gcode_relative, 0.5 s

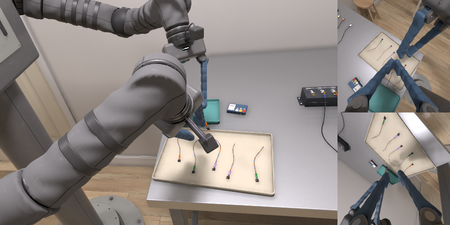R 611 -131 139, 11 54 -83, -66 -59 -47, 26. L 626 -70 158, 21 -51 -83, -93 -37 -1, 0. Camera 663 -581 548, -18 77 -61, 98 10 -15

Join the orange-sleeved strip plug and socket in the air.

T1 G91 G1 X-15.8 Y9.4 Z10.8 A2.6 B14.2 C-13.3 S26.0
T2 G91 G1 X-26.2 Y4.9 Z10.2 A1.7 B0.6 C-1.4 S0.1
